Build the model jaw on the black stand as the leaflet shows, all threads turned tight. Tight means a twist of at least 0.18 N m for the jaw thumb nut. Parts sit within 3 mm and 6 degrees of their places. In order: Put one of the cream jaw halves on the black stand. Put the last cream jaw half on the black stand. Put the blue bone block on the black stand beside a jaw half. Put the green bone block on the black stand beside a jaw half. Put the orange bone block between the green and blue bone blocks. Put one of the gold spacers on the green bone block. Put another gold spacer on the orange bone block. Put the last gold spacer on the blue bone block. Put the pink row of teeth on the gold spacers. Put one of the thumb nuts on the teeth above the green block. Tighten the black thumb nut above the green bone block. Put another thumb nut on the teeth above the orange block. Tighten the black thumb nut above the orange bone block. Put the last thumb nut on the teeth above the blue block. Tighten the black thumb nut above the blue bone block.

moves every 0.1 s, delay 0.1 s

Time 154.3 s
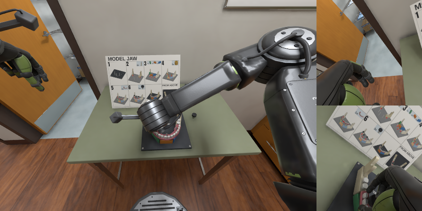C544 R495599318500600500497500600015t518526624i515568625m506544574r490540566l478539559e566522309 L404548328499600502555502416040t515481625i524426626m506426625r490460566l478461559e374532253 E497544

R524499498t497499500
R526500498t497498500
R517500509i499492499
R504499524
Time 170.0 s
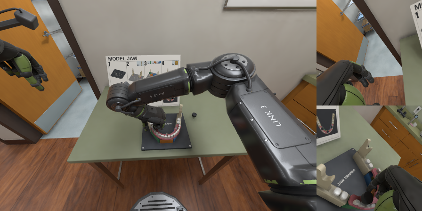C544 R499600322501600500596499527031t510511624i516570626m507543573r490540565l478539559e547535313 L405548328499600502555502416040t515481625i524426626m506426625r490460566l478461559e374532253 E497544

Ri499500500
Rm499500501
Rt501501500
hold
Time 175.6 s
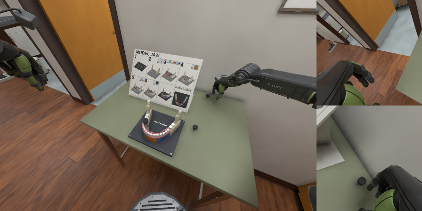C544 R588604379500600500496500600025t515519624i515575626m506543574r490540566l478539559e616541284 L404547328498600502555503416040t515481625i524426626m506426625r490460566l478461559e371532255 E497544

hold
hold
hold
hold
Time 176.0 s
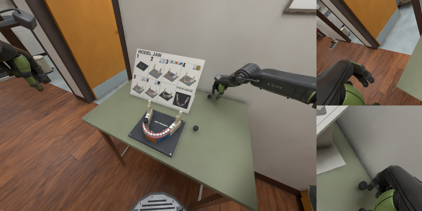C544 R588604379500600500496500600025t515519624i515575626m506543574r490540566l478539559e618541285 L404548328499600502555502416040t515481625i524426626m506426625r490460566l478461559e373532253 E497544

hold
hold
hold
hold
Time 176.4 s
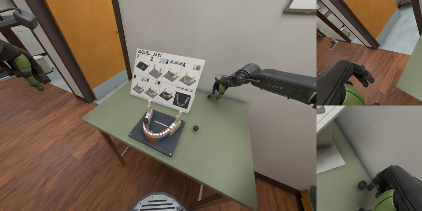C544 R589604379500600500496500600025t515519624i515575626m506543574r490540566l478539559e618541285 L404548328498600502555503416040t515481625i524426626m506426625r490460566l478461559e373532253 E497544

hold
R499499505
R499499513
R499500521
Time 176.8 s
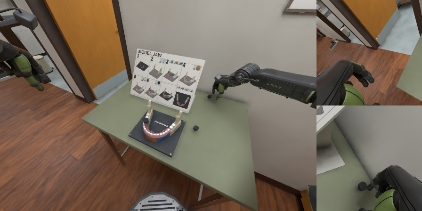C544 R589604380500600500496500600025t515519624i515575626m506543574r490540566l478539559e618542286 L404548328499600502555502416040t515481625i524426626m506426625r490460566l478461559e373532253 E497544

R499500525
R498500522500500500500
R499498515500500500500
R500498507
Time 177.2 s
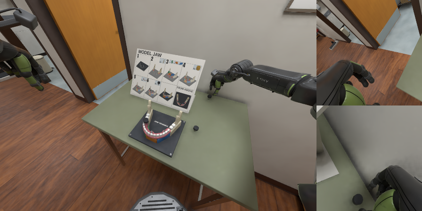C544 R588604390500600499496501600025t515519624i515575626m506543574r490540566l478539559e611543293 L404548328499600502555502416040t515481625i524426626m506426625r490460566l478461559e373532253 E497544

R500498501
hold
hold
hold
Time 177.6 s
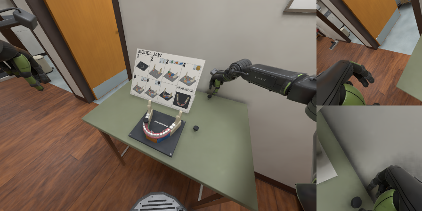C544 R588604392500600500496500600025t515519624i515575626m506543574r490540566l478539559e609543295 L404548328499600502555502416040t515481625i524426626m506426625r490460566l478461559e373532253 E497544

hold
R500506499t500505499i500495499m500500499
R499513499t501510498i501490498m500500498r500500498l501501499
R499518499t500504499i500495499m501500500r499500500l501500500
R500519499500500501500t500498501i500501501m500500501r500500501
